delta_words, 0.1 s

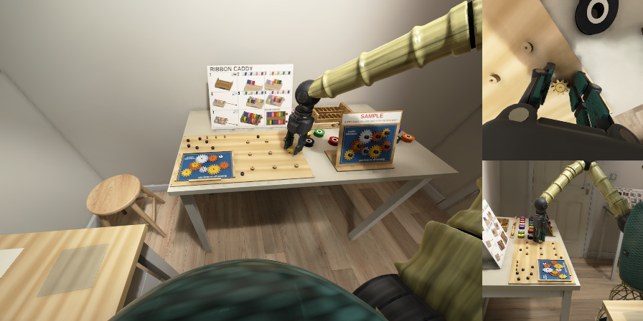R 229 466 561, 0 100 -1, 65 0 -76, 39. Camera 1300, 0 70 71, 100 0 0

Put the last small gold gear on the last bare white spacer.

R left 1 up 1 close 15
